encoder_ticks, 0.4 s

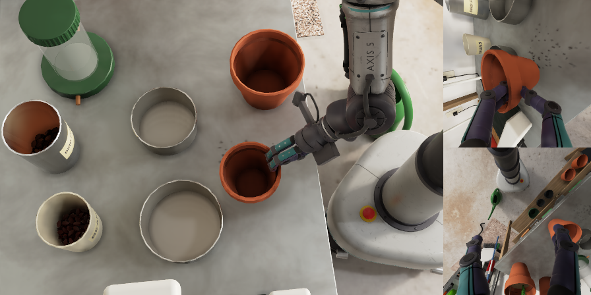R joints 148 -5 58 109 -31 -53 -16, 223 36 1192, 0 0 -100, 0 100 0, 83, tips 0 -50 96, 8 49 97, -8 49 97. L joints 106 -2 -22 132 22 52 43, 247 362 1011, 37 61 -70, -36 -60 -72, 0, tips 0 7 94, 8 -3 96, -8 -6 95. Torso joints 504. Camera 136 575 1767, 23 -23 -95, -77 -64 -4
3732,1995,2704,3291,1696,1444,1866,83,0,-50,96,8,49,97,-8,49,97,3254,2022,1802,3549,2294,2644,2532,0,0,7,94,8,-3,96,-8,-6,95,504

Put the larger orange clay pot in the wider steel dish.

3732,1994,2703,3292,1695,1447,1866,83,0,-50,96,8,49,97,-8,49,97,3317,2028,1741,3489,2089,2622,2480,0,0,-15,79,8,18,82,-8,10,86,505
